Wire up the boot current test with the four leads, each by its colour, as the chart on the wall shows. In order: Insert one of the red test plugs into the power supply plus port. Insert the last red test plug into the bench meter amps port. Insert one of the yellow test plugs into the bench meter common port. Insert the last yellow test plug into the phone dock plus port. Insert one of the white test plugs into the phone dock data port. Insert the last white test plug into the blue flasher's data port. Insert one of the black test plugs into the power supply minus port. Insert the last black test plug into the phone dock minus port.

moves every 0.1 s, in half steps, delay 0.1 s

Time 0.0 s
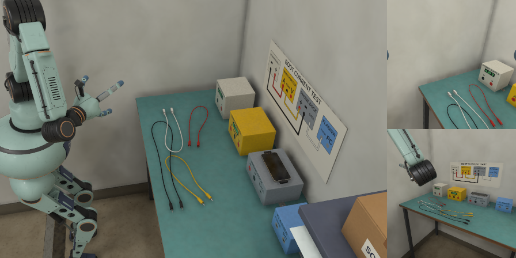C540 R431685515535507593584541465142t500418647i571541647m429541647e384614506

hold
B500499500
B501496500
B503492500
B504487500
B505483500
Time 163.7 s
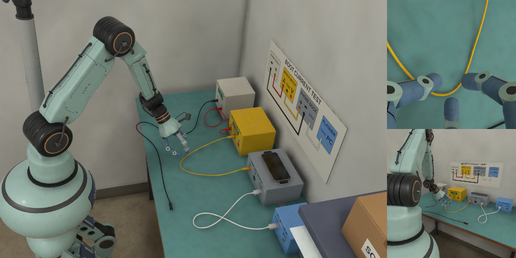C540 R500762521550581469461489409026t500479647i518511647m482511647e446633515

R478504395511530521500
R480506394511528521500
R480506394512528519500
R479506392512528519500
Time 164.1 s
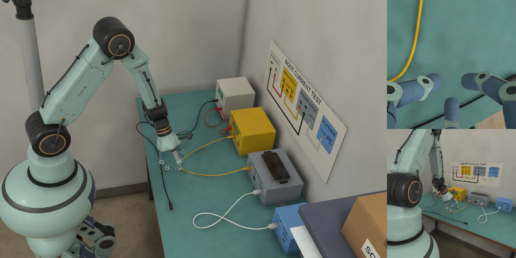C540 R495764497530590468444489418026t500479647i518511647m482511647e449627501

R478510395510528520500
R481516411509524518500
R486522429507520514500
R492526457505514509500
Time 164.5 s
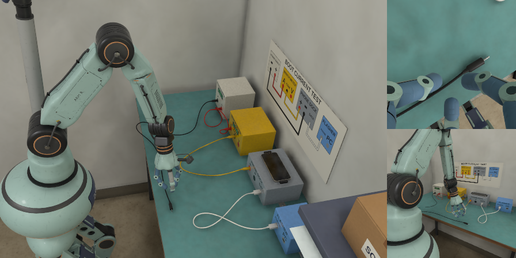C540 R490767476511595472430487429026t500479647i518511647m482511647e453625487

R497526486
R499516498
R501506502
hold
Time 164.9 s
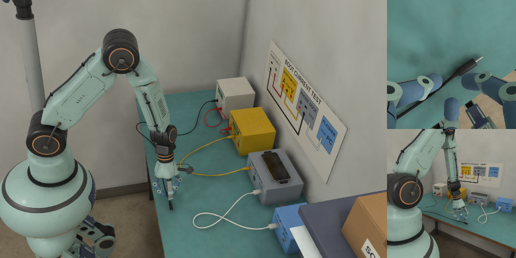C540 R489771472507596473428486432026t500479647i518511647m482511647e457629484

R500500500
R499500498501500502500
R503500492504500503500
R506502481508500503500
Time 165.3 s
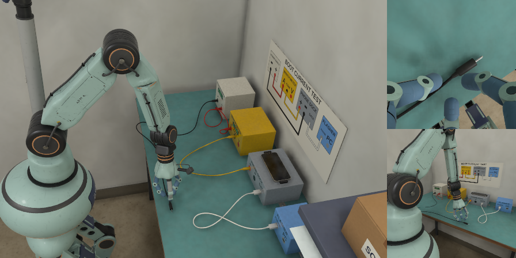C540 R489771472507596473428486432026t500479647i518511647m482511647e457629484

R509502464516500505500
R510506454522500504500
R511514465517500503500
R506520481507498501500
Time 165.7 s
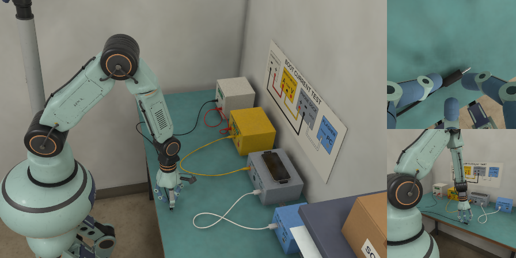C540 R491772465504599486428493431026t500479647i518511647m482511647e458629476

R502518495
R501512502
R499510503
R499510503
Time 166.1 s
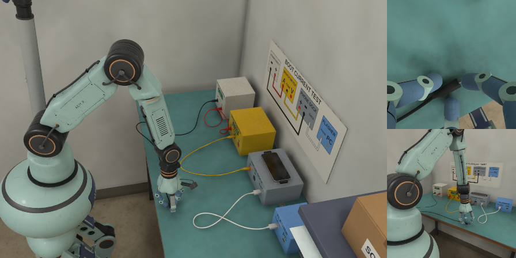C540 R491776464503599487429493430026t500479647i518511647m482511647e461631474

R499506503i500499500
hold
Ri499499500m500499500
hold
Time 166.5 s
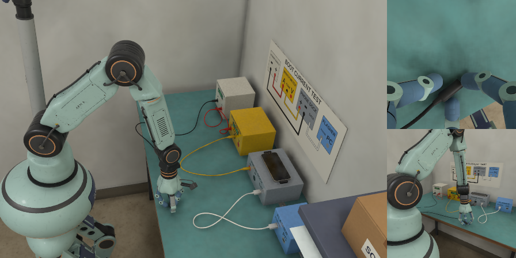C540 R491777464504599487429493430025t500480646i519510647m482511646e462632474

Rt500501500
R500504500t500504500i495498500m503497500
R499508503
Rt500505500m504498500
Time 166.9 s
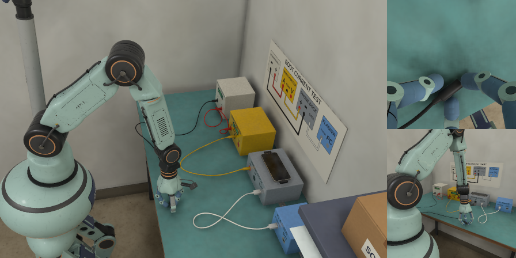C540 R491777464504599487429494430022t500482646i518510647m484509646e462632474

R498508501503500501500t500505500i495497500m504498500
Rm504498500
Rt500499500i494497499
Rt500499500m500500499
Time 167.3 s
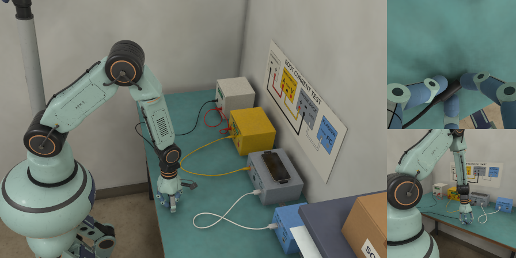C540 R491777464504599487429494430017t500486647i517510647m487508647e462632474

Ri494496499m500500499
Rt500501499i498499499m501499499
R497502504t500504498i494496497m506497498
R497490504t500507497i491495496m509495496
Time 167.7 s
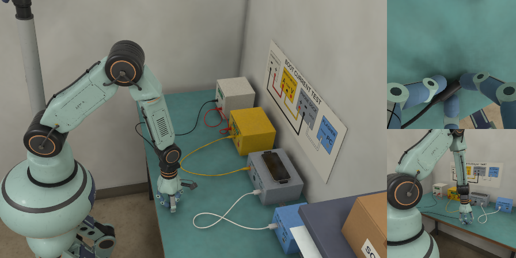C540 R491777464504599487429494430017t500485647i517510647m487508646e462632474

R501470502498494496500
R504452503495484491500
R511452508491476487500t500503499i496498498m505497498
R527464513490472485500
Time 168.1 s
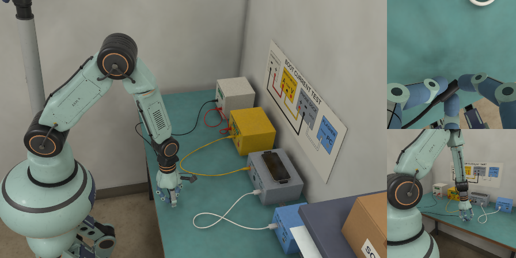C540 R492769465509598485434495425013t500486646i515508646m488507646e457627474

R539478519490472485500
R541486519490474485500t500504498m505496497
R541490519493476486500
R540492518493476486500
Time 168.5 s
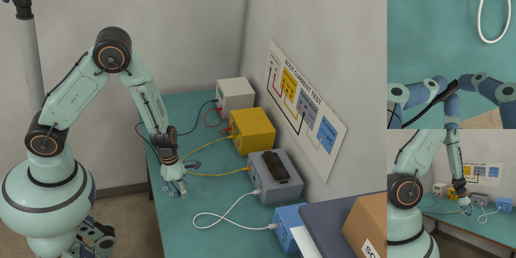C540 R501764469524595482450496413014t500486646i515508646m488507646e453624478

R540494518490474485500
R546496519489472483500
R549498522489472483500
R550498524491470482500
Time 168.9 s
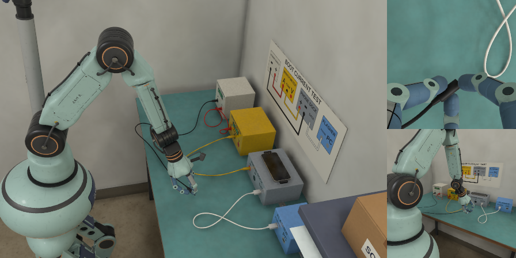C540 R510763473538590481468494406014t500486646i515508646m488507646e454626480

R550498524491470482500
R550500524489470483500t500505498i495497498m506495497
R552500523488468481500t500504498i496498498m505496497
R551502521490468480500
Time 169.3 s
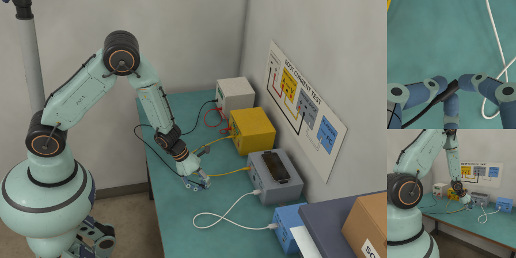C540 R522763478553583485489489401014t500486646i515508646m488507646e458629483

R549502522491470482500t500505498i495498498
R549504522491470482500i495497498m506495497
R550504519489470483500
R550504519489470483500t500504498i496498498m505496497
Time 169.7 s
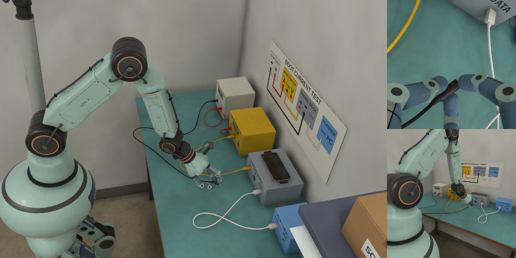C540 R534764483567574493510482402014t500486646i515508646m488506646e463634483

R550504519490470480500
R550506519490470480500t500505498m506495497
R549510518489470483500i495497498
R551512517489470483500t500506497m507494496
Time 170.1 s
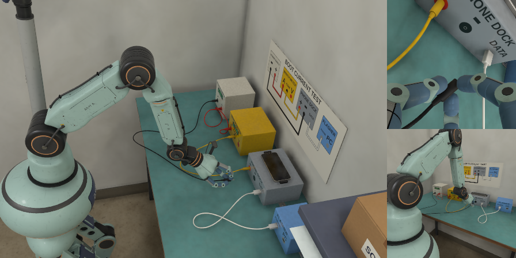C540 R545765488576564504529471409012t500486646i513508645m488506646e468641483

R550518515491470482500i498499500
R546524510491470482500i500499500
R538524508493476486500m507493495
R525520505495486491500
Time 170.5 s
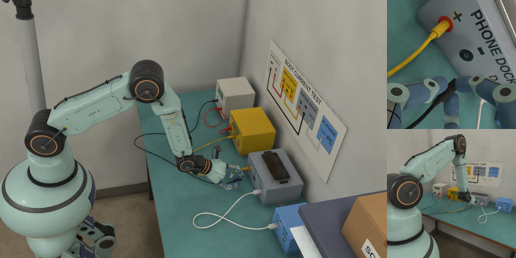C540 R556769491582555517544460419011t500486646i512507645m489507646e475651480

R513512503498494496500t500505498i501500500m506493496
Rt500504498m504495497
R500502500
Rt500505498i500501501
hold
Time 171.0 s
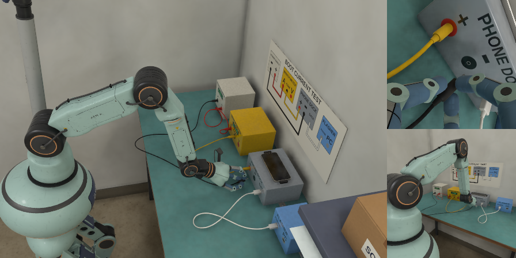C540 R558771492582553520546458422011t500486646i513507645m489506646e478656479

R505502502t500507497i499500500m506493496
R515504503m507493496
R522504504
R523504506
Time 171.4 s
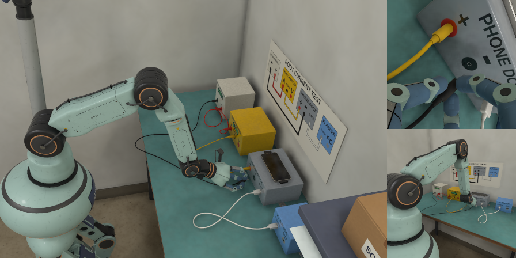C540 R560771492582553520546458422011t500486646i512507645m489506646e478657479

R519504506m507492495
R513502504
R510498502
R507496501
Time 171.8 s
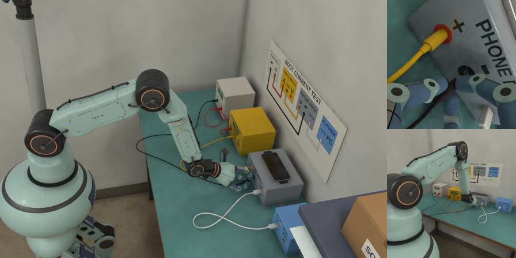C540 R564772494582553520546458422011t500486646i512507645m489506646e479659480

R504492500
R502490499
R502488499i495498498m508493496
R504488498t500508496i494497497m509493495
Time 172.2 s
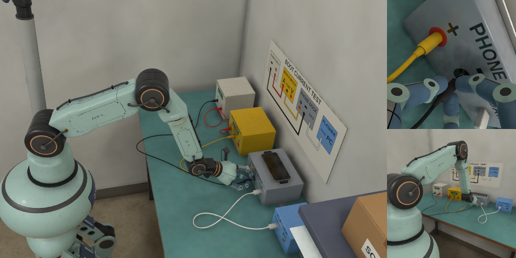C540 R565771494582553520546458422011t500486646i512507645m489506646e479658480

R503492501t500507497i496498498m508494496
R503496501m508493495
Rt500508496i498499499m509492494
Rt500509495i497498498m509491493
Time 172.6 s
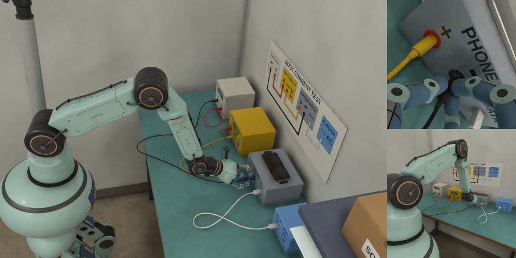C540 R565769494582553520546458422007t500487646i507504643m489507646e478656479

hold
Rt499508496i501500500m508490494
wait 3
Ri498499499
Rt500513494i493496496m513487491
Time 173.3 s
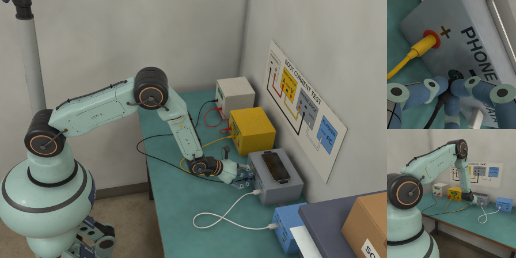C540 R565769494582553520546458422006t500487646i507504642m490507645e478656479

Rt500514493i492496495m514486490
Ri494497497
R503502501
Rm514485489
R505502502
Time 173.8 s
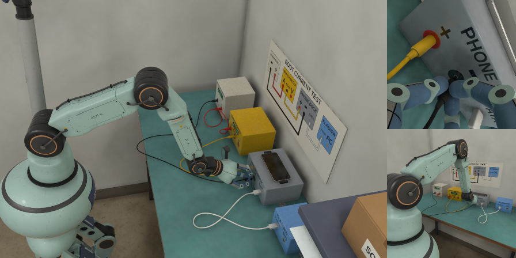C540 R565769494582553520546458422005t500487646i505503642m490506646e478656479

R507502501t499513493
R510500502
R513500503
R513502504
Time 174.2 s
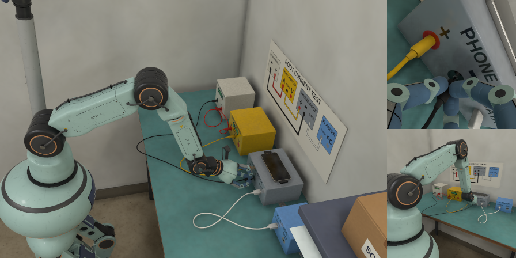C540 R566769494582553520546458422004t500487646i505503641m489506646e478657479

R511502504
hold
Rt499514493i497497497
hold
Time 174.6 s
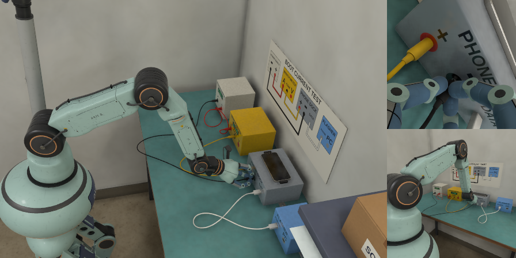C540 R567769494582554520546458422005t500487646i505503641m489505646e478657480

R507502501
Rt500507497i498498499m508493495
R503502501t500499500i500500501m500500501
Rt500498500i502501501m498501500
R503500501t500496500i504503501m496502500
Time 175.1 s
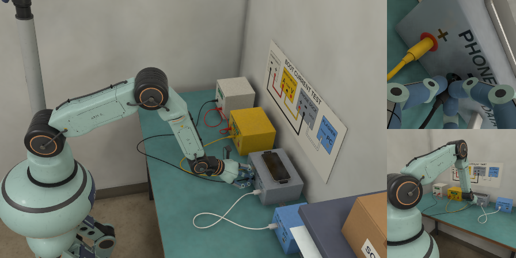C540 R567769494582553520546458422006t500485646i505502641m488506646e478657480

R500500500
R497498499i502501500
R497500499500500496500t500499500i504502502m498502500
R497502499502500490500t500499500i506503503
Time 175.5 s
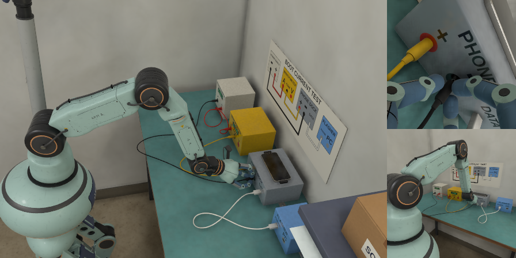C540 R567769494582553520546458422014t500482646i508505642m485508646e478657480

R497506499503500485500t500499500i507504503
R495508498505500479500i505503502
R493510499505500475500i504502502m499501501
R492510497506500472500
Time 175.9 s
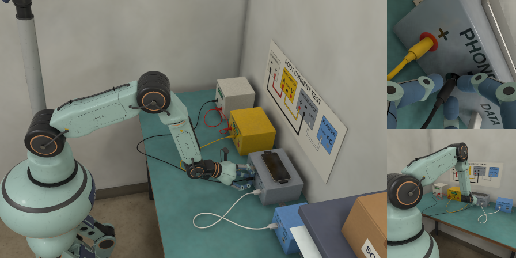C540 R566769494588543521541455421020t500481646i515508645m484509646e480661479

R493508499505500475500
R495506498503500480500i501501500
R497504499503500487500
hold
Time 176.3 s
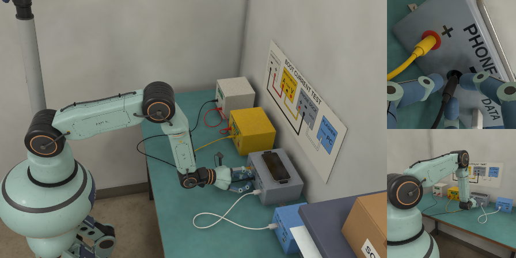C540 R565770494594527522533452419023t500481646i517509646m483510647e483670479

hold
hold
R499502503t500504500i496498500m505497499
Rm505497499
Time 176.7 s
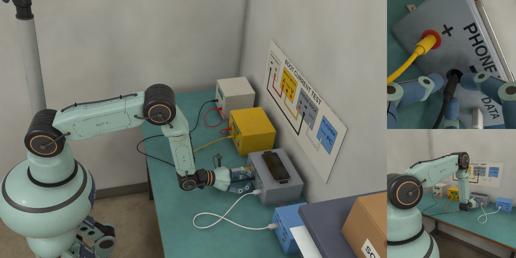C540 R565771494594524522532451419023t500481646i517510646m483510647e484671479

R499502503t500504500m505498500
Rt500504500i496498500m504498500
Rt500504500i496498500m504498500
Rt500504500i496498500m504497500
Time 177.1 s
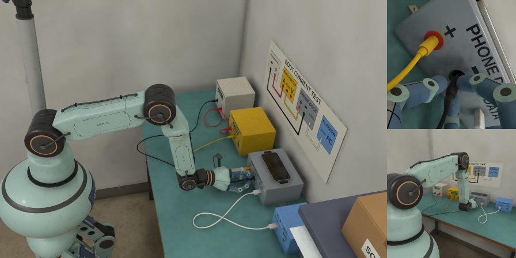C540 R565771494594524522532451419012t500486646i513507646m489507647e484672480

Rt500504500i501500500m500499500
Rt500504498i494496497m506496497
R504500500t500513492i482490488m517490488
R507498501t500520487i473484480m527485479
R513498503t500522486i472484478m528484477
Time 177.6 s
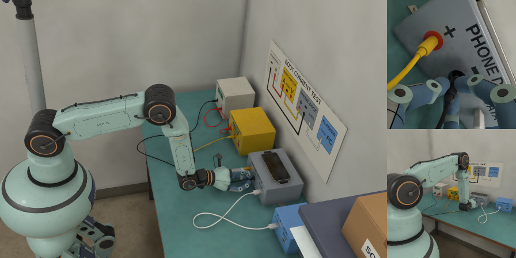C540 R565771494594524522532451419006t500489646i510506646m490505646e484672480

R518500504i473485479
R522500504
R525500505i474485481m527486479
R525500505i474485480m528485478
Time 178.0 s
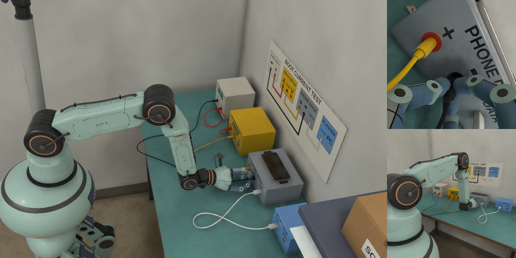C540 R566771495594525522532451419005t500490645i509505645m490504645e484672480

R519500506
hold
hold
R513500504
R507500501
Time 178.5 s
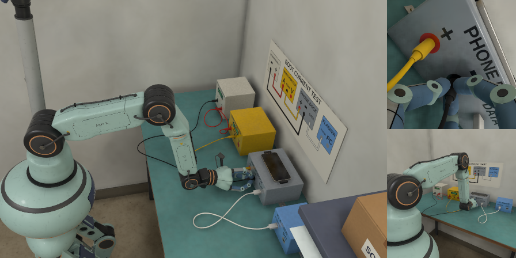C540 R567771495594525522532451419005t500490645i509506644m490505645e484672480

R500500500
R496500500
hold
hold
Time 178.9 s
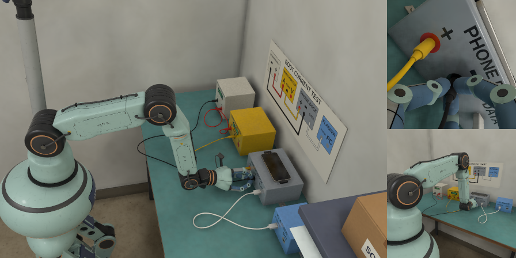C540 R567771495594524522532451419005t500490645i510506645m491505645e484672480

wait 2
Rt500511494i485492491m515491491
R500502500t500499500i499500500m501500500
Rt500498500i502501500m498501500
Rt500496500i503502500m497502500
Rt500493500i506503500m494504500
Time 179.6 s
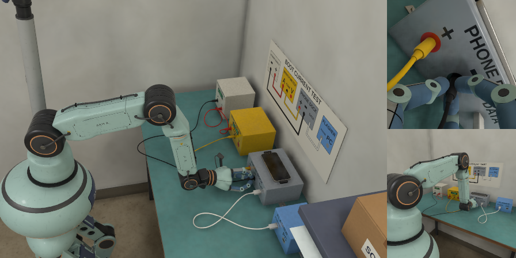C540 R566771494594524522532451419009t500488646i512507646m489506646e484672480

Rt500493500i507504500m493504500
Rt500495501i505502501m495503501
Ri502501501
R498498501t500493501i505503501m494504501
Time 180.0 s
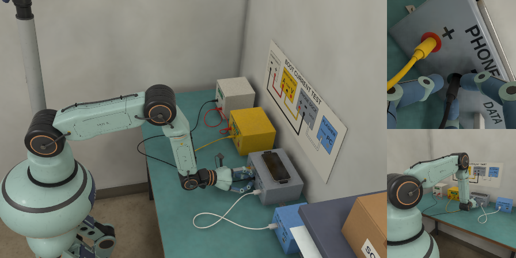C540 R567771495594524522532451419024t500481646i518510646m483510646e484672480

R490498498t500491500i507504500m493504500
R479494495
R464478491499500503500
R452460489499500507500
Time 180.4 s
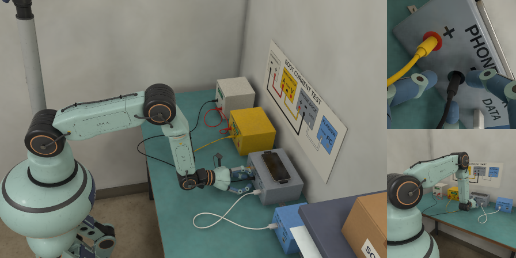C540 R564770494594525522532451419039t500472647i524514646m477513647e483671480

R449440488497500520500
R448426486492500533500
R444418488490500539500
R443420489490500539500
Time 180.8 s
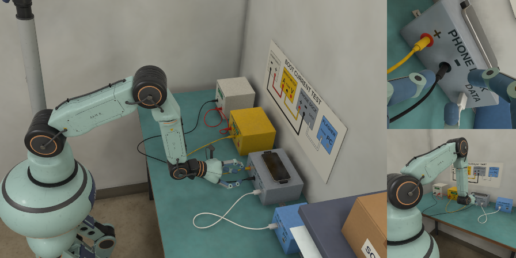C540 R553759491590538521539454420041t500471646i525514646m475514647e475650478

R442420487491498540500
R442422487493500539500
R449432488493500535500
R459446490492500529500
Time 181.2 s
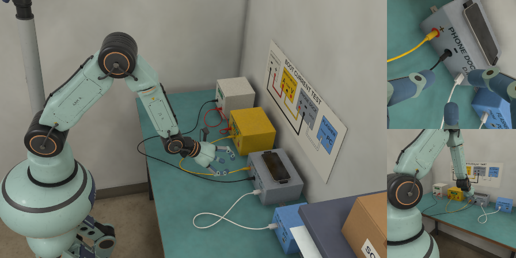C540 R540742488575563518551462423041t500471646i525514646m475514647e454625476

R474462493495500521500
R487476496497500513500
R494490496
hold
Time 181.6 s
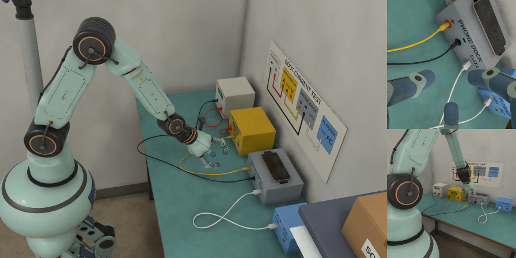C540 R533734487565575516557467425041t500471646i525514646m475514647e442616475

hold
hold
hold
hold
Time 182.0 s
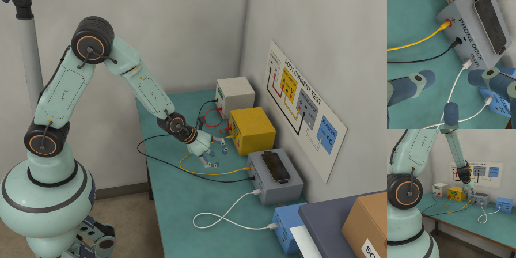C540 R532733486564575516557467425041t500471646i525514646m475514647e442616475

hold
hold
hold
hold
